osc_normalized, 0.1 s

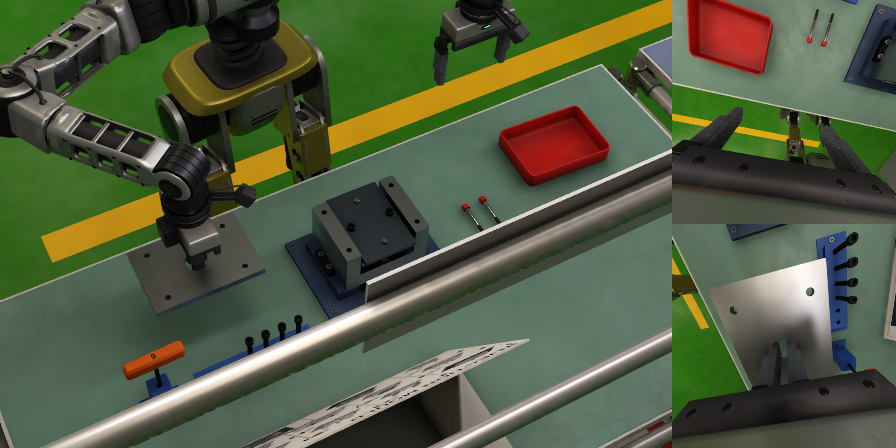R 438 -347 1082, -1 0 -100, 99 -11 -1, 10. L 372 223 1131, 0 0 -100, -11 -99 0, 110. Base. Camera 1295 -699 2374, -49 35 -80, 56 83 2

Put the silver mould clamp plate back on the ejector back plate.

[0.019, 0.121, -0.002, 0.000, 0.000, 0.000, 0.76, 0.000, 0.000, 0.000, 0.000, 0.000, 0.000, -1.00, 0.000, 0.000, 0.000]
